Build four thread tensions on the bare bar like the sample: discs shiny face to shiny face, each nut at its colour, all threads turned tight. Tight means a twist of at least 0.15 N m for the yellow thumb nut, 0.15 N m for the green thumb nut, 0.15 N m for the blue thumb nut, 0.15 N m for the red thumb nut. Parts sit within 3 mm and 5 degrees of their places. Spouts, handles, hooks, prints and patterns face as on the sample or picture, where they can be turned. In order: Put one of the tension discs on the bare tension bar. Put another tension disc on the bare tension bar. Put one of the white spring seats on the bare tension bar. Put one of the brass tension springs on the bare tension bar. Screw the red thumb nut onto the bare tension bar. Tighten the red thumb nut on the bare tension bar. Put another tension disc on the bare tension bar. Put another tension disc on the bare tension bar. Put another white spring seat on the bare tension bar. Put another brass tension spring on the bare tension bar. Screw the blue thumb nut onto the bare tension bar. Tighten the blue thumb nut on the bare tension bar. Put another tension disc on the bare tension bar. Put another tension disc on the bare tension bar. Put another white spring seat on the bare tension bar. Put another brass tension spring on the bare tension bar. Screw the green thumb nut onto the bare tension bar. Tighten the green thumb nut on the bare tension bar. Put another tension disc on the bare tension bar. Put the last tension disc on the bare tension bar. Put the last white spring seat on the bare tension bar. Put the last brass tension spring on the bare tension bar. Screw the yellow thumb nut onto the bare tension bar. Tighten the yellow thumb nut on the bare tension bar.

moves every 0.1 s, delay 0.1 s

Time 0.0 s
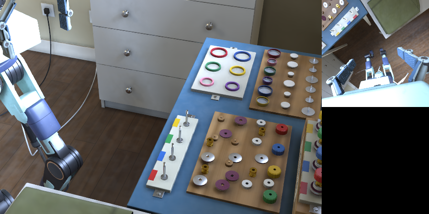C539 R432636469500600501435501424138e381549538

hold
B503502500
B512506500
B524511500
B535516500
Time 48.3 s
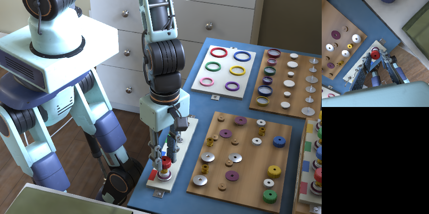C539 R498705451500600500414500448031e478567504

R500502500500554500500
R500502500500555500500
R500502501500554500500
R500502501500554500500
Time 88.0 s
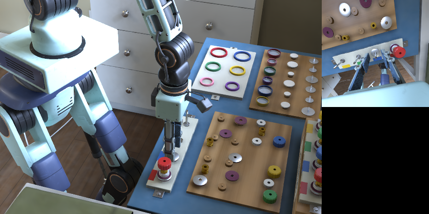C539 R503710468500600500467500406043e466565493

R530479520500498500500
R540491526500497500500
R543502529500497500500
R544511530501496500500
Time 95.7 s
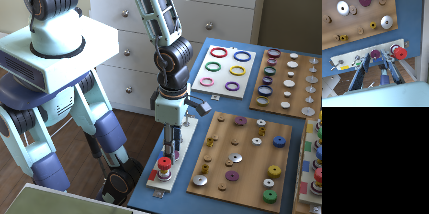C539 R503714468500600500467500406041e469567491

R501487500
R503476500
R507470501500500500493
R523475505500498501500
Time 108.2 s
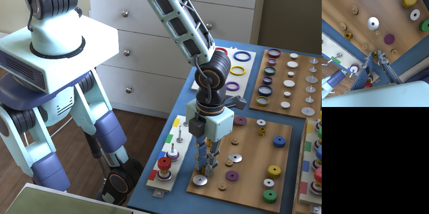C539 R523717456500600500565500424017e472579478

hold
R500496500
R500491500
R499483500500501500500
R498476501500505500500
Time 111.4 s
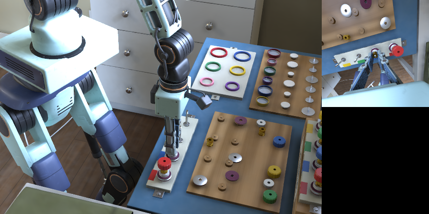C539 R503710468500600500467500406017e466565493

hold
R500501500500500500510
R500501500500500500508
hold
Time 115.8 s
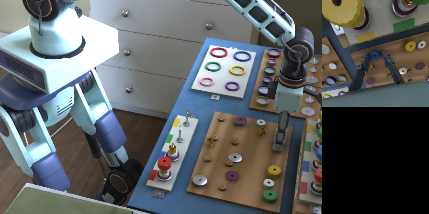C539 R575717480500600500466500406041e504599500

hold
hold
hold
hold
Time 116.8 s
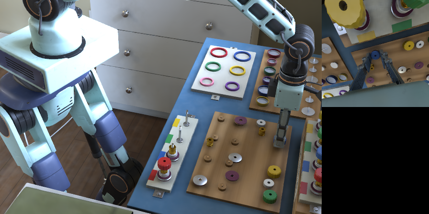C539 R575714480500600500466500406031e503597500

R473475494
R457483491
R449488490e468466491
R448491490e468469492
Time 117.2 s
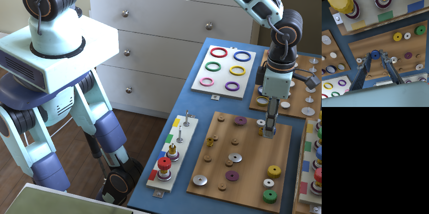C539 R563704478501600500466500406031e494584500

R448492490
R448493490
R448493489500499501500
R447493489
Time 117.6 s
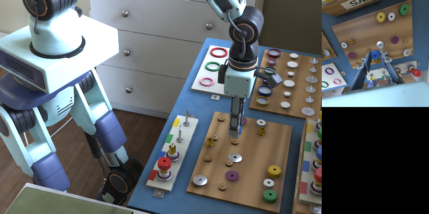C539 R540701474501600500466500406031e480571498

R448496489
R449500490
R454503491
R462505492
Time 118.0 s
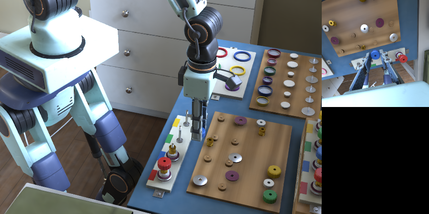C539 R516699470501600500467500406031e466562498

R473505494
R483504497
R492502498
R498501499500500501500
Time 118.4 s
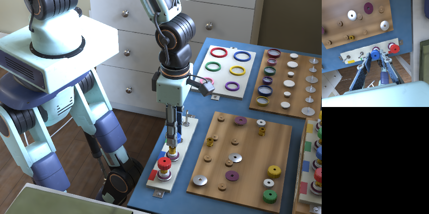C539 R504701468501600500467500406031e461560497

hold
R500500500
hold
hold
hold
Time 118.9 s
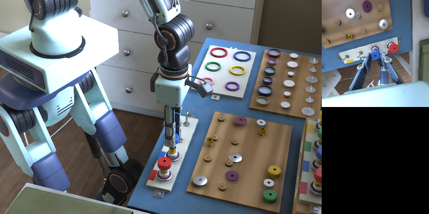C539 R503701468500600500467500406031e461560497

R500501500
R500504500
R500506500
R500506500
R500505500
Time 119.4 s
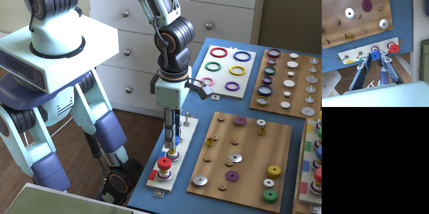C539 R503703468500600500467500406031e462561497

R500505500
R500505500
hold
hold
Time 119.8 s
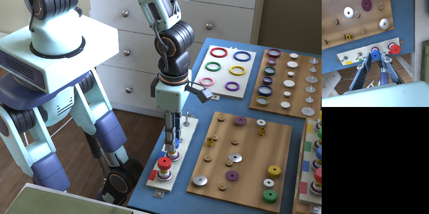C539 R503705468500600500467500406031e463562495

R500500500500514500500
R500500500500529500500
R500500500500541500500
R500500500500549500500
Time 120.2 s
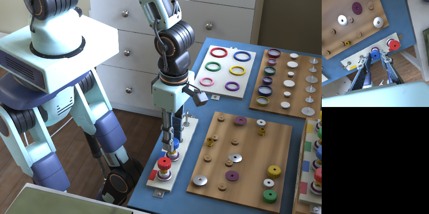C539 R503705468500600500441500419031e464562497

R500501500500553500500
R500501500500551499500
R500501500500538499500
R500501500500525500500
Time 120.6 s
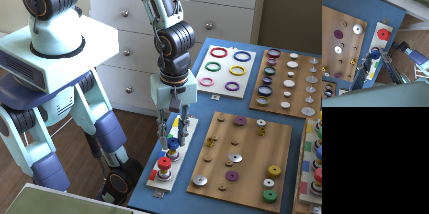C539 R503705468500600500402500482031e469562502

R500501500501519500500
R499501500501518499500
R499501500500518500500
R499501500500520500500
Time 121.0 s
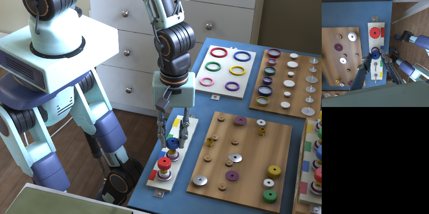C539 R503705468500600500401500513031e470562504

R499501500500533500500
R499501501500546500500
R499501501500553500500
R499501501500551500500
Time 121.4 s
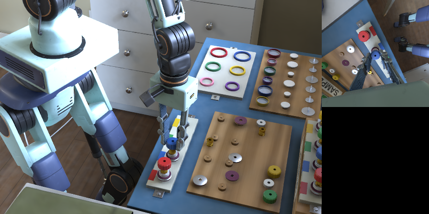C539 R503705468500600500423500564031e473563508

R499501501500538500500
R499501501500524500500
R499501501500519500500
R499501501500518500500
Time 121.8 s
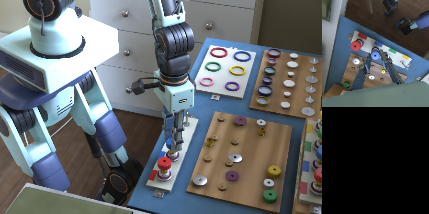C539 R503705467500600500466500594031e477564512

R499501501500518500500
R499501501500520500500
R499501501500532501500
R499501501500542501500
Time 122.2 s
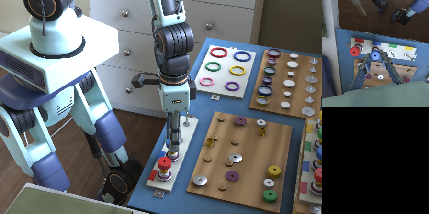C539 R503705467501600500498500600031e479564514

R499501501500530500500
R499501501500511500500
hold
hold
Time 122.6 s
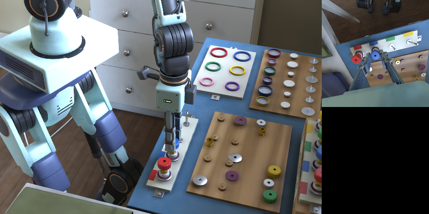C539 R503705467501600499533500594031e482566518

R499501501501496500510
R499501501501491501509
R499501501500480501500
R501500500500468500500
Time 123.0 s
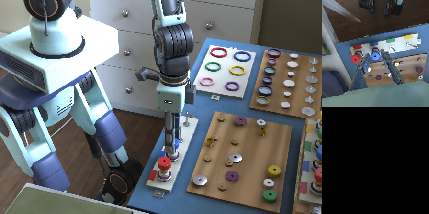C539 R503705468500600500523500597040e482566517

R501499499500457499500
R500500499500450499500
R500500500500447500500
R500500500499447500500
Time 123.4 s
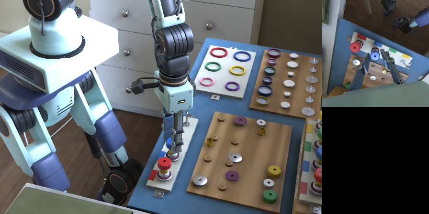C539 R503705468500600500457500590040e477564512

R500500500500447500500
R500500500500447500500
R500499500500447500500
R500499500500447500500
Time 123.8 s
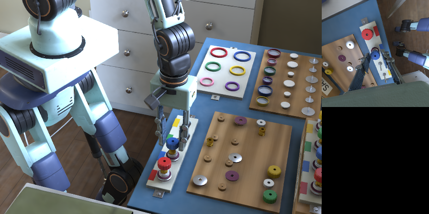C539 R503705468500600500405500530040e473563507

R500500500500448500500
R500500500500448500500
R500500500500447500500
R500500500500447500500
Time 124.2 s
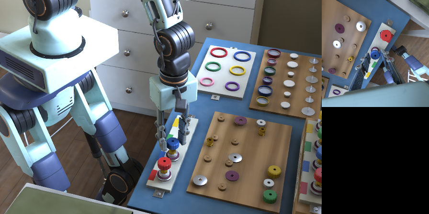C539 R503705468500600500412500452040e468562501

R500500500500447500500
R500500500500447500500
R500500500500447500500
R500500499500447500500
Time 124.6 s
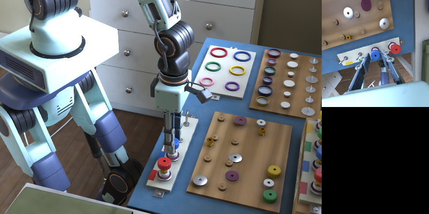C539 R503705468500600500475500403040e463562496

R500500500500447500500
R500500500499448500500
R500500500499447500500
R500500500500447500500
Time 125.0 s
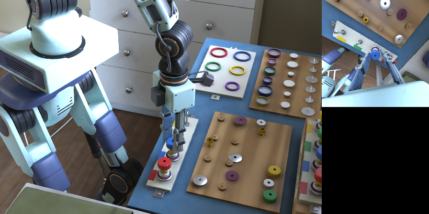C539 R503705468500600500554500416040e459563490

R500500499500447500500
R500500500500448500500
R500500500500447500500
R500500500500447500500
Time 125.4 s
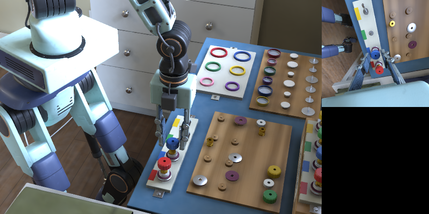C539 R503705468500600500598500481040e454564484

R500500500500447500500
R500500500499447500500
R500500500499447500500
R500500500500448500500
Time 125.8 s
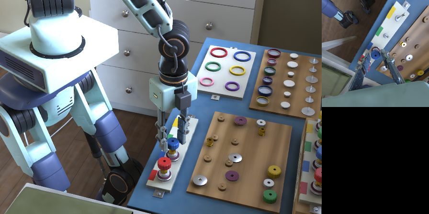C539 R503705468500600500581500558040e448567478

R500500499500457500500
R500500499500468500481
R500500501500484500500
R500500501500500500500
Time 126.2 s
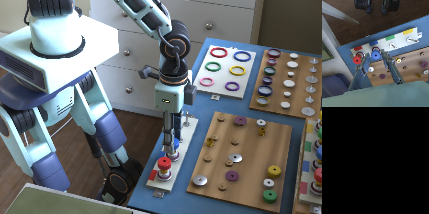C539 R503705467500600500536500593038e444571472

R500501500500515500500
R500501499500528500500
R500501499500540500500
R500501500501549500500
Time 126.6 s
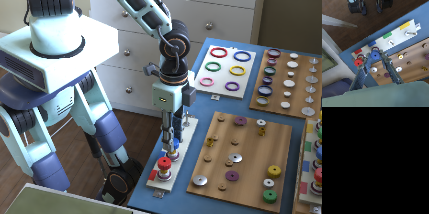C539 R503705468500600500561500579031e445569474

R500501500501552500500
R500501500500552500500
R500501500500552500500
R500501500500553500500
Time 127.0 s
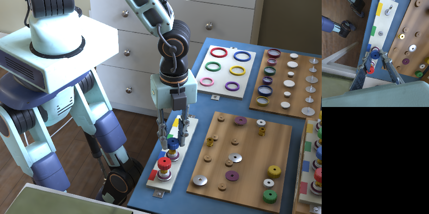C539 R503705468500600500599500512031e450566480

R500501500500552500500
R500501500500552499500
R500501500500552499500
R500501500501552500500
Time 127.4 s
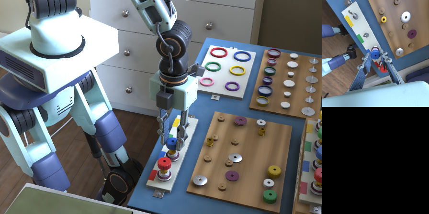C539 R503705468500600500578500438031e456564487

R500501500501552500500
R500501500500552500500
R500501500500552500500
R500502500500552500500
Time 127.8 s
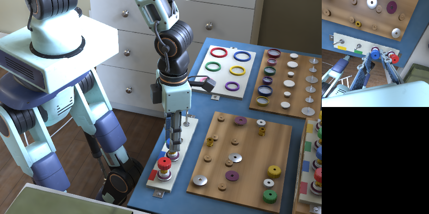C539 R503705468500600500509500400030e460562492

R500502500500552500500
R500502500501552500500
R500502500501551500500
R500502500500552500500
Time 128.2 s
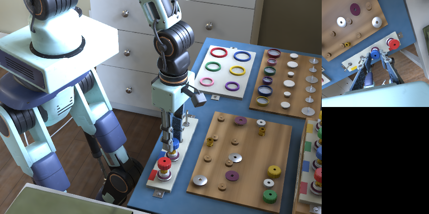C539 R503705468500600500435500424031e465562498

R500502500500552500500
R500502500501552500500
R500502500501552500500
R500502500500552500500
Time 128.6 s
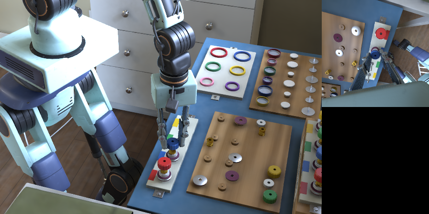C539 R503705468500600500400500493030e470562503

R499502500500552500500
R499502500500552500500
R499502500500552500500
R499502500500552500500
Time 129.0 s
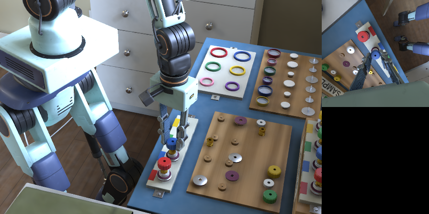C539 R503705468500600500426500567030e474563509

R499502501500552500500e509504511
R499502501500552500500
R499503501500552500500
R499503501500549501500
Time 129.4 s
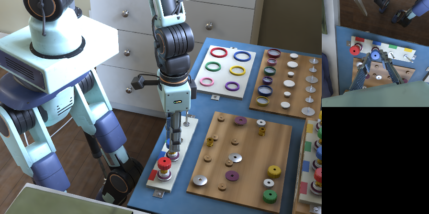C539 R503705467501600500496500600030e478564514

R499503501500531501500
hold
hold
hold
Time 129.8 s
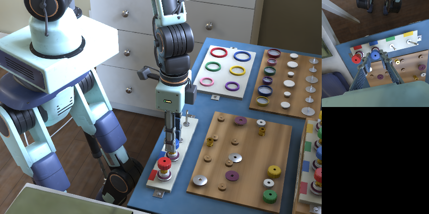C539 R503705467500600500533500594030e482566518

R500500500500500500500
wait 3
R499501501500496500510
R499502501500491500509
R499502501500480500500
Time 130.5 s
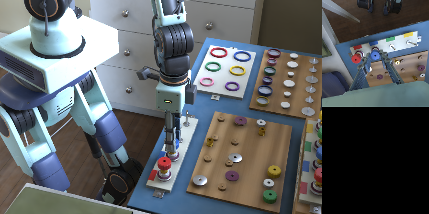C539 R503705468500600500529500596034e481566517

R500501500500468500500
R500500500500457500500
R500500500500451500500
R500500500500447500500
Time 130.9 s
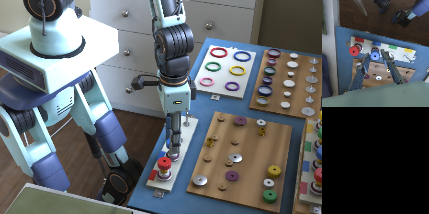C539 R503706468500600500477500597040e479565514

R500500500500446500500
R500500500500447500500
R500500500500447500500
R500499499500447500500
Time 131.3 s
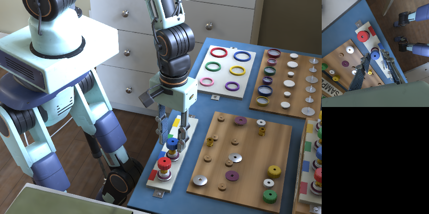C539 R503706468500600500413500549040e474563508

R500499499500448500500
R500500500500447500500
R500500500500447500500
R500500500500448500500
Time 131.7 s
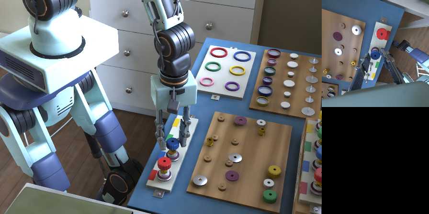C539 R503706468500600500405500470040e469562502

R500500500500447500500
R500500500500446500500
R500500500500448500500
R500500500500448500500
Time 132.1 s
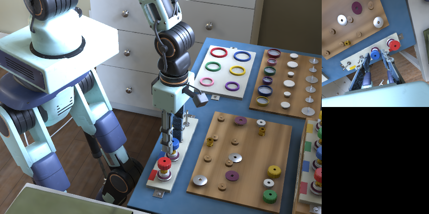C539 R503705468500600500456500410040e465562497

R500500500500447500500
R500500500500447500500
R500500500500447500500
R500500500500447500500
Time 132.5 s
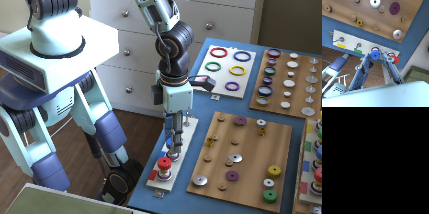C539 R503705468500600500535500406040e460563491

R500500500500447499500
R500500500500447499500
R500500500499448500500
R500500500499448500500
